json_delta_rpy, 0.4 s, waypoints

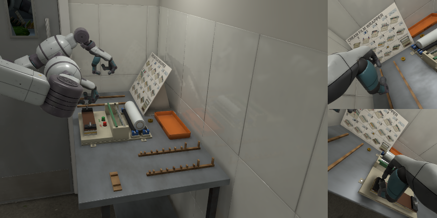R 568 287 896, 0 1 -100, 100 1 0, 5, tips 24 40 133, 26 76 135, 9 55 82. L 684 544 973, -1 -1 -100, -100 -1 1, 24, tips 24 -27 133, 25 -89 135, 9 -54 93. Base. Camera 523 -1140 1476, 28 88 -39, 96 -28 5

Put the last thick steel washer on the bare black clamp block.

{"right": {"position": {"x": 0.0, "y": 0.0, "z": -5.1}, "rotation": {"roll": 1.2, "pitch": 0.3, "yaw": 0.2}, "grip": 0.00, "thumb": {"thumb_x": 0.0, "thumb_y": 3.1, "thumb_z": -1.8}, "index": {"index_x": 0.1, "index_y": -3.3, "index_z": -1.4}, "middle": {"middle_x": 0.0, "middle_y": -0.4, "middle_z": 0.6}}, "left": {"position": {"x": 0.0, "y": -0.2, "z": 0.1}, "thumb": {"thumb_x": 0.0, "thumb_y": -0.6, "thumb_z": -0.2}, "index": {"index_x": -0.3, "index_y": -0.1, "index_z": 0.4}, "middle": {"middle_x": 0.0, "middle_y": -0.1, "middle_z": 0.2}}}
